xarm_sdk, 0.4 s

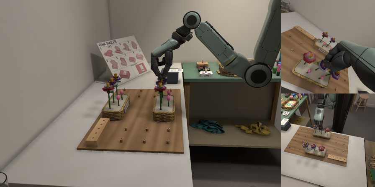R 478 249 966, 0 0 -100, 83 56 1, 0, tips 20 50 148, 30 62 150, 8 61 149, -14 48 74. Base. Camera -197 1060 1261, 67 -66 -34, -72 -70 -4
arm.set_servo_cartesian([478.5, 249.0, 965.8, 179.6, -0.1, 124.3])
arm.set_gripper_position(0)
arm.move_thumb(19.7, 50.4, 148.2)
arm.move_index(30.4, 61.8, 149.8)
arm.move_middle(8.1, 60.6, 149.1)
arm.move_ring(-13.7, 48.4, 74.4)
base.move(0.0, 0.0, 0.0)

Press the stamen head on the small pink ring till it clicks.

arm.set_servo_cartesian([478.2, 248.6, 963.2, 180.1, 0.0, 124.3])
arm.move_thumb(20.7, 58.7, 145.2)
arm.move_index(29.7, 58.2, 148.9)
arm.move_middle(7.9, 57.6, 148.1)
arm.move_ring(-13.7, 49.6, 69.6)
base.move(0.3, 0.0, 0.0)
